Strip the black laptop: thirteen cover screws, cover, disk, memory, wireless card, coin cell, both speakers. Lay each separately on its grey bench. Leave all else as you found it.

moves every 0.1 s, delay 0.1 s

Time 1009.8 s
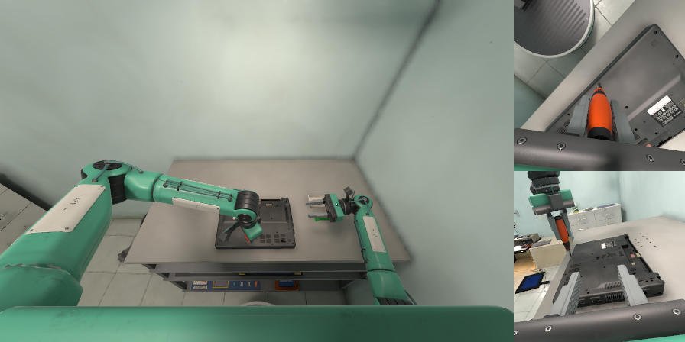C546 R555657349401512499499499600050e595647258 L493659319500600500427500568026e402585322 E500546

L500504499500438499500e495525488
L500504499500438499500e496525488
L500504499500438499500e496525487
L499504499500438499500e497525486
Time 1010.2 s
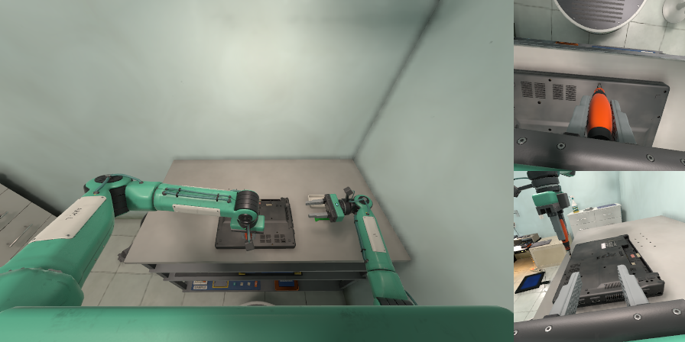C546 R555657349401512499499499600050e595647258 L493659319500600500401500486026e401594317 E500546

L499504499500438499500e497526485
L499504499500438499500e498526484
L499504499500442499500e500524485
L499504499500463500500
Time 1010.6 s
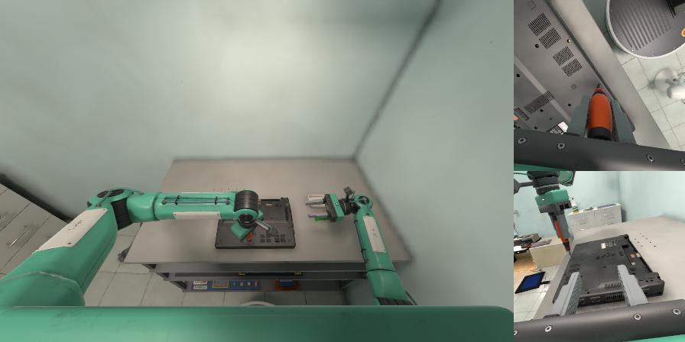C546 R555657349401512499499499600050e595647258 L493659319500600500448500415026e401604312 E500546

L499504499500485500500
hold
hold
L499501499
L499498499500503499500
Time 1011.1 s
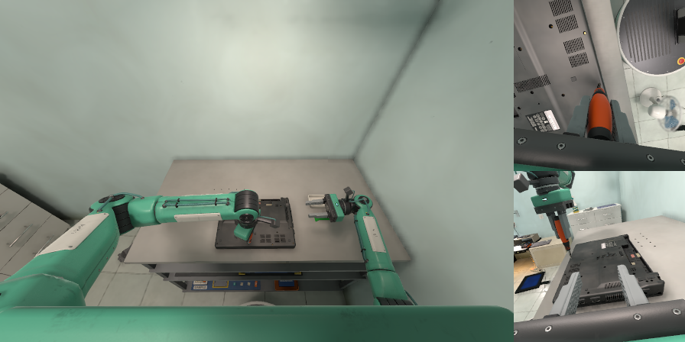C546 R555657349401512499499499600050e595647258 L494659319500600500458500409026e401605311 E500546

L499497499500524499500
L499498499500546500500e499480511
L499498499500557500500
L499499499500560500500
